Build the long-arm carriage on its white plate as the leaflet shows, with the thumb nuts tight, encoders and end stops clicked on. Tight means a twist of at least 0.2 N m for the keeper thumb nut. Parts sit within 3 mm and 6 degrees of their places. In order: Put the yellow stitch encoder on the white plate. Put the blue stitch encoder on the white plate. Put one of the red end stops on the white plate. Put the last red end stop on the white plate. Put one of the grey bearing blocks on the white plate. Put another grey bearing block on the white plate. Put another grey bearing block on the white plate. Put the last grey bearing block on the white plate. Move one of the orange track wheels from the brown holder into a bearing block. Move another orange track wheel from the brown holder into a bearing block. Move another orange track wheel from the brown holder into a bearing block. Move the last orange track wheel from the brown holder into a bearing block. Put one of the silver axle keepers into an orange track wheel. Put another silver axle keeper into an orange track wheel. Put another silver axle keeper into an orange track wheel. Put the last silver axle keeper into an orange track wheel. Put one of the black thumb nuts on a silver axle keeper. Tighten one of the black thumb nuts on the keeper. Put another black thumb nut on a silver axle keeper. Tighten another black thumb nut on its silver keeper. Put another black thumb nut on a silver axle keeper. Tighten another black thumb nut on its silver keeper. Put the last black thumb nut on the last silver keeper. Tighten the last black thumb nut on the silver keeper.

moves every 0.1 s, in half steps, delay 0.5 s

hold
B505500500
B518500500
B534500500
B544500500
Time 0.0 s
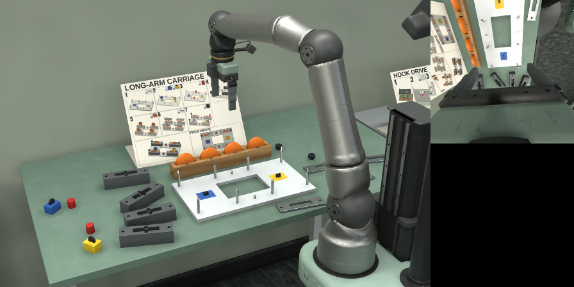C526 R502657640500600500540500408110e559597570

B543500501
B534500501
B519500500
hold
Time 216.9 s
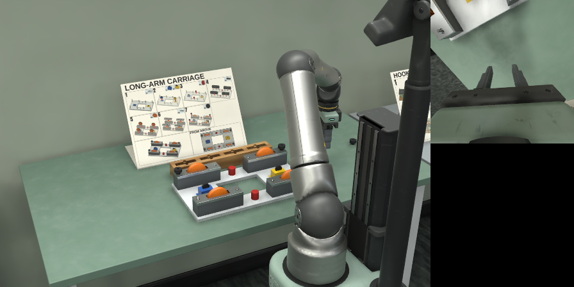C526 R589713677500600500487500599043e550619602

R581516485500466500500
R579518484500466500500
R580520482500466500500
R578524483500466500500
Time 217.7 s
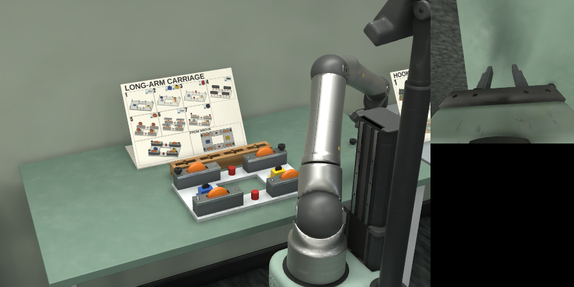C526 R626719670500600500437500578043e574624606

hold
R500500500500500500500
R500504500
R500522500
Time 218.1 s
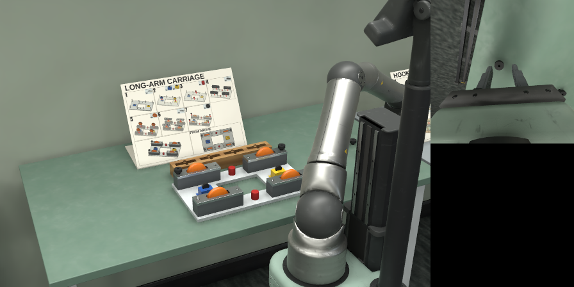C526 R641725667500600500420500561043e584630607

R500540500
R500536500
R500524500
R499514502
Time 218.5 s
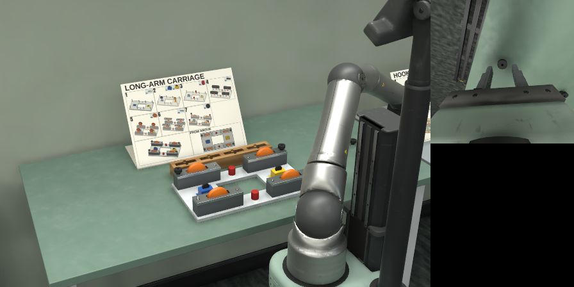C526 R642726667500600500419500559043e584630608

R500510500
R500504500
hold
R500500500500500500460
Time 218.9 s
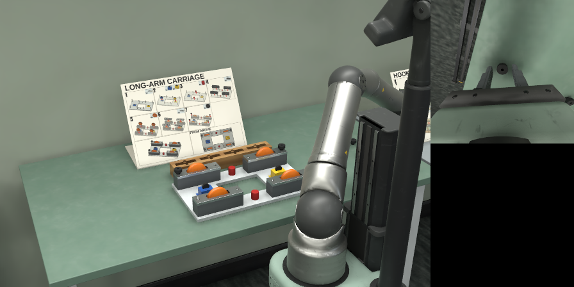C526 R642733667500600500419500559043e585633609

R500500500500500500460
R500500500500500500474
hold
hold
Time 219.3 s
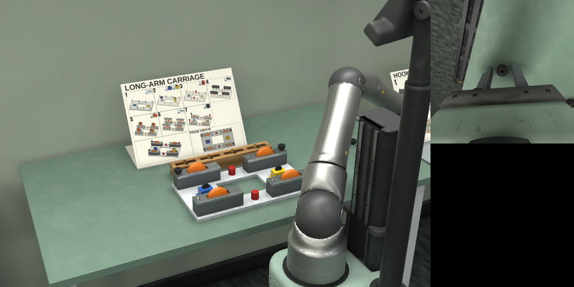C526 R642735667500600500419500559043e585634610

hold
R481474494500490500500
R458448488500480500500
R435446481500472500500
R419460477498466499500
R411466475498462499500
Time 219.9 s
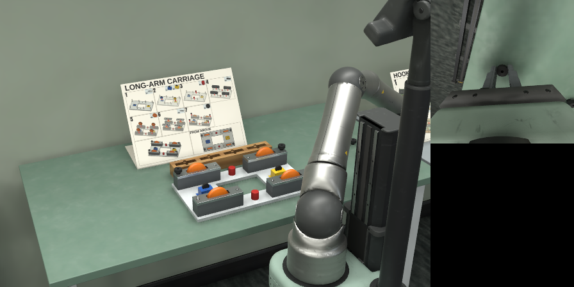C526 R642735667500600500419500559024e585634610

R409468475499462502500
R412472474499464502500
R412474474500464500500
R407476474500464500500
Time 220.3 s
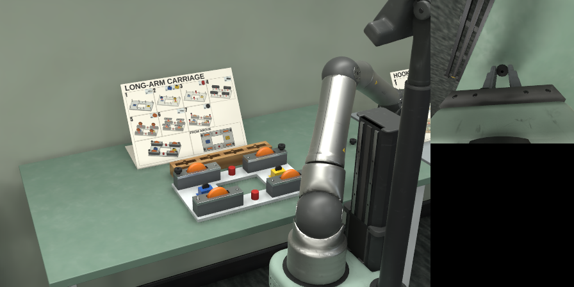C526 R631725664500600501410500545024e580625605

R407478474498464499500
R409480475498464499500
R407482474499464502500
R408484472499464502500
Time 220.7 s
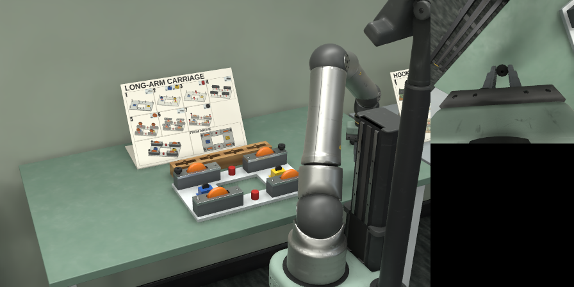C526 R611719658500600501401500517024e569613595

R410490473500464500500
R418502478500468500500
R436510481498474499500
R463508490497486501500
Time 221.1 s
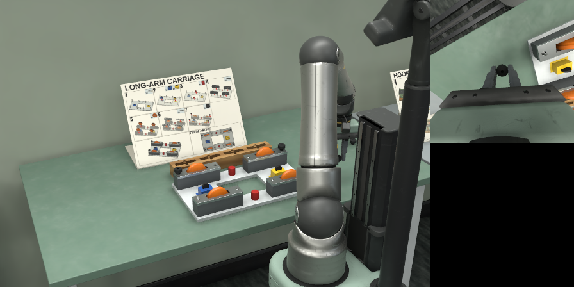C526 R590714652501600500401501488024e561605584

R488502497499496502500
hold
hold
R500506500
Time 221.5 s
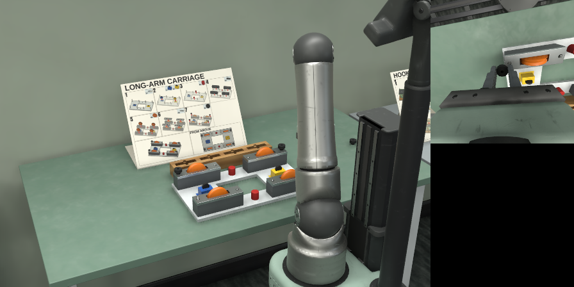C526 R571713646501600501407501463024e556600575

R500512500
R500516500
R500518500
R500516500
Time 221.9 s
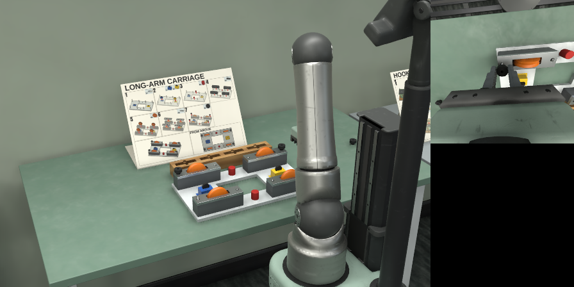C526 R568713645500600500409500459024e555600574

R500510500
hold
hold
R500500500
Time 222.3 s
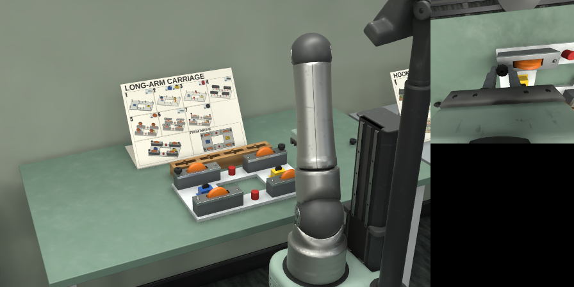C526 R568716645500600500409500459024e555601576

hold
R500500500500506500500
R500500500500540500500
R500500500500578500500e491500501
R500500500500594500500
R500500500500594500500
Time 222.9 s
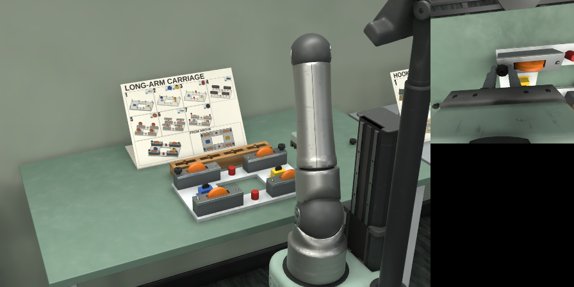C526 R568718645500600500409500459024e555601577

R500500500500594500500
R499500497500596500500
R499500497500596500500
R498500499500594500500
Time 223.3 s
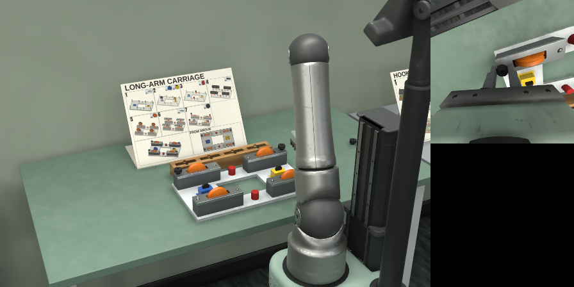C526 R568718645500600500401500490024e553601577

R498500499500594500500
R498500499500596500500
R498500499500596500500e480506503
R498500499500594500500
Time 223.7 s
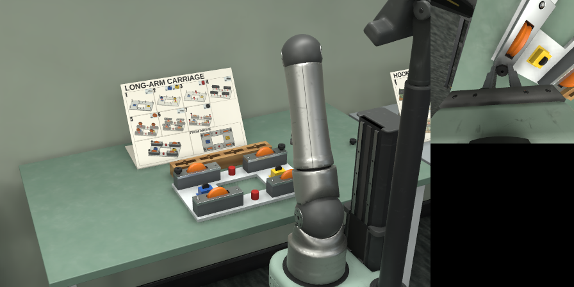C526 R568718645500600500420500559024e549602578

R498500499500594500500
R498500499500594500500
R498500499500594500500
R498500499500596500500
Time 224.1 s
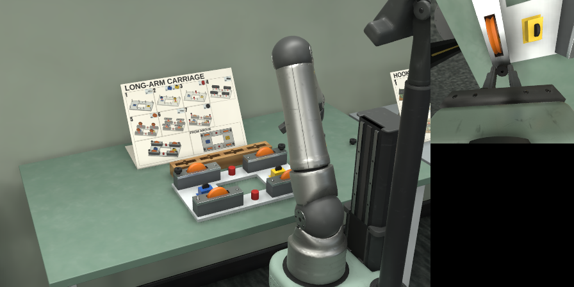C526 R568718645500600500481500598024e543603579

R498500499500596500500
R497500501500588500500
R497500501500554500500e485508505
R497500501500518500515
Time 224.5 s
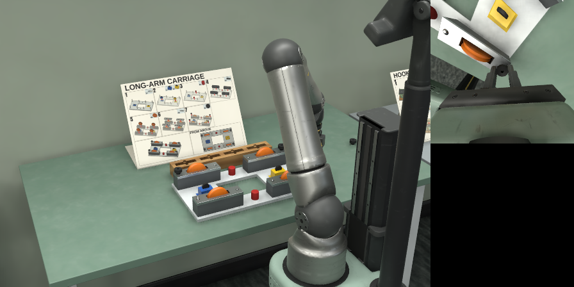C526 R568718645500600500552500586024e537605580

R497500501500502500510
R500500500500492500500
R503500499500456500500
R501500498500418500500
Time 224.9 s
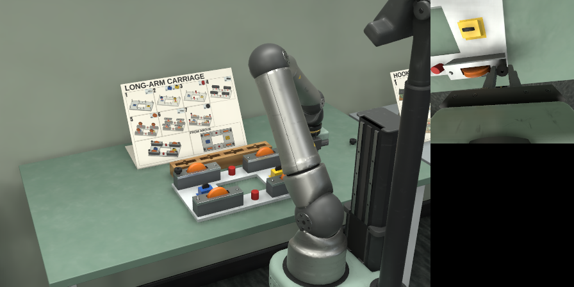C526 R568718645500600500595500530024e529609581

R500500500500402500500
R500500500500398500500
R500500500499398502500
R500500500499400502500
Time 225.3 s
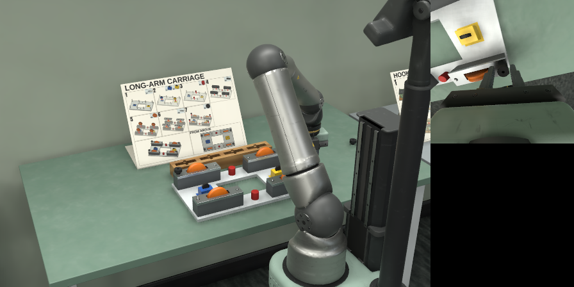C526 R568718645500600500597500524034e529608581

R502500501500400500500
R500498500500398500500
R500498500500400500500
R500500500500400500500
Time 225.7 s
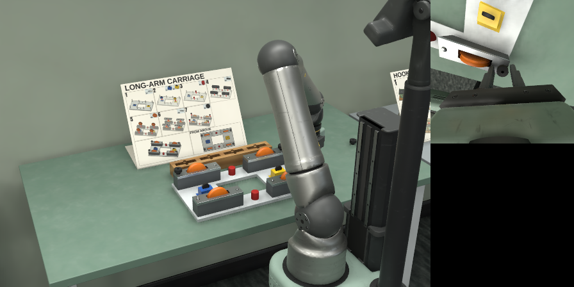C526 R568718645501600500558500581034e536605580

R500500500500400500500
R500500500500400500500
R500500500500400500500
R500500500500398500500e529496497
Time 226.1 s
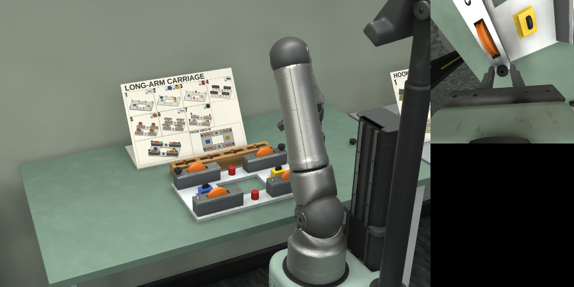C526 R568718645500600500483500599034e543603579

R502500501500398500500
R502500501500400500500
R500500500500400500500
R500500500500400500500
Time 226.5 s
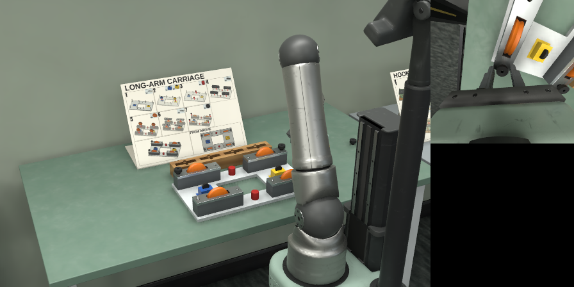C526 R568718645500600500419500558034e548602578

R500500500500400500500
R499500502500398500500
R500500500500398500500
R500500500500400500500
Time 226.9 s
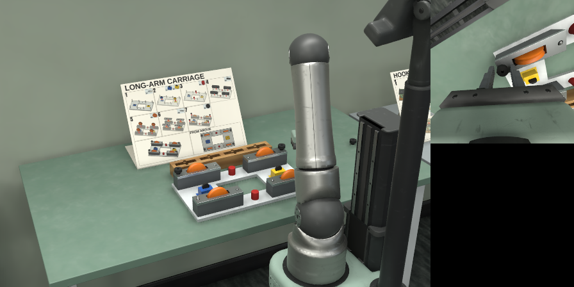C526 R568718645500600500401500483034e554601577

R500500500500400500500
R500500500500400500500e522500498
R498500499500398500500
R500500500500398500500
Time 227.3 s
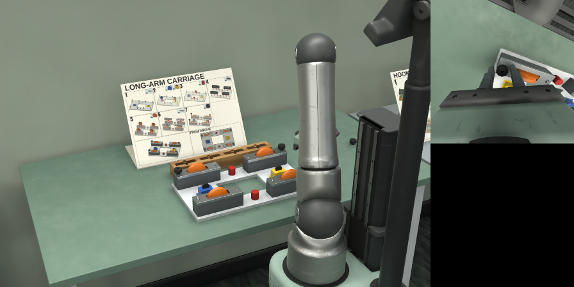C526 R568718645500600500442500418034e558601577

R500500500500400500500
R500500500500408500500
R500500500500442500500
hold
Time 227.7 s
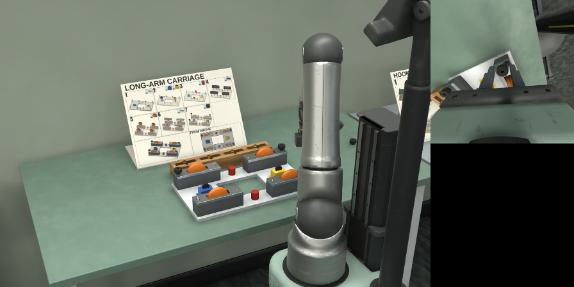C526 R568718645500600500516500401034e562601577

hold
hold
R498500499500500500465
hold
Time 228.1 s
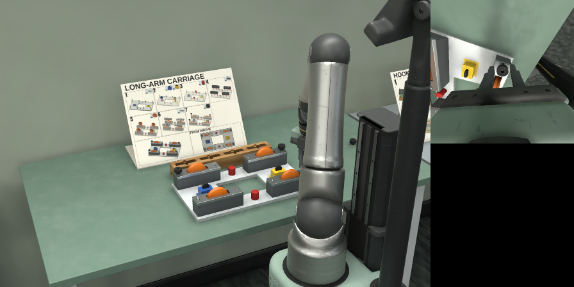C526 R568718645500600500580500440034e566601576

hold
hold
R499500502500524500500
R499500502500566500500
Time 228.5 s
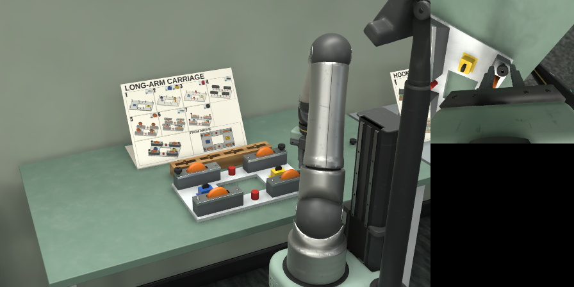C526 R568718645500600500585500447034e566601576

R499500502502592501500
R499500502502600501500
R499500502500602500500e488500502
R499500502500602500500
R500500500500602500500
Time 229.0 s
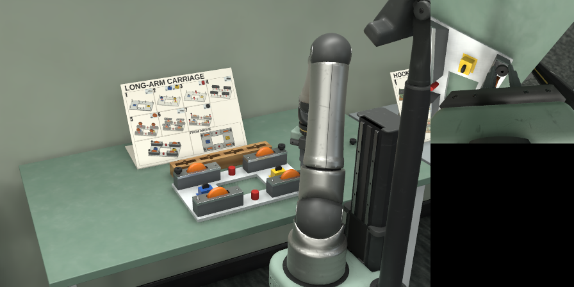C526 R568718645500600499581499441024e566601576

R500500500500602500500
R500500500500600500500
R500500500500600500500
R500500500500602500500
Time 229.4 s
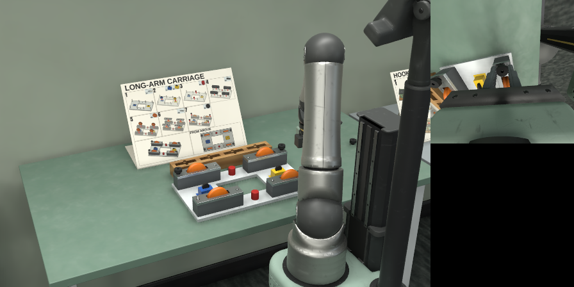C526 R568718645500600500519500402024e562601577

R500500500500600500500
R500500500500600500500
R500500500500602500500e484502502
R500500500500602500500
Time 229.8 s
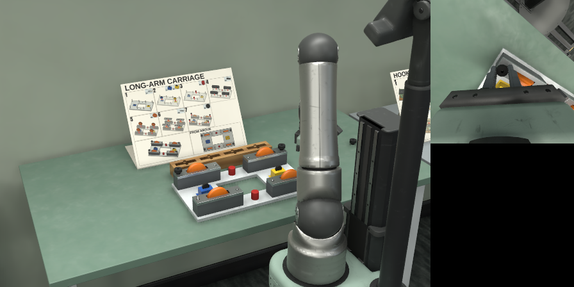C526 R568718645500600500444500417024e558601577

R500500500500600500500
R500500500500600500500
R500500500500600500500
R498500499500602500500
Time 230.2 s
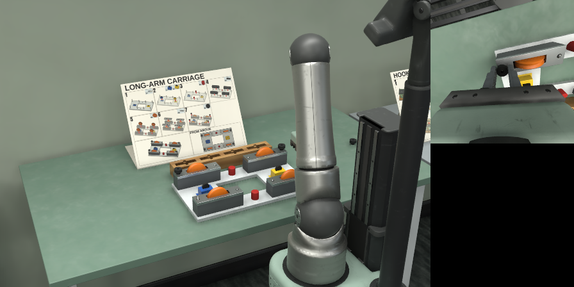C526 R568718645500600500402500481024e553602577

R498500499500602500500e480504503
R498500499500600500500
R498500499500600500500
R498500499500600500500
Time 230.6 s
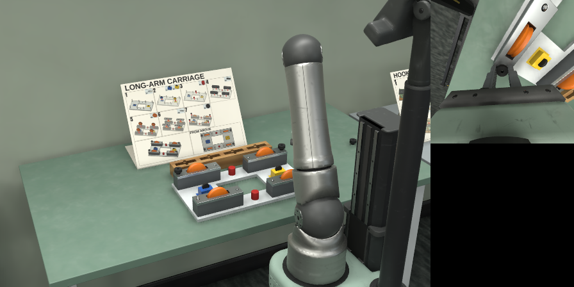C526 R568718645500600500417500556024e549602578

R498500499500600500500
R498500499500602500500
R498500499500602500500
R498500499500600500500e469512507
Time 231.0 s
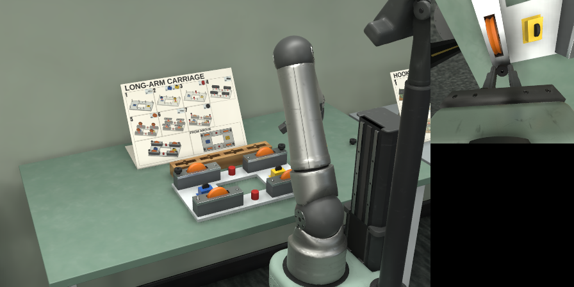C526 R568718645500600501481500598024e544603579

R498500499500600500500
R498500499500578500500
R498500499500536500500
hold
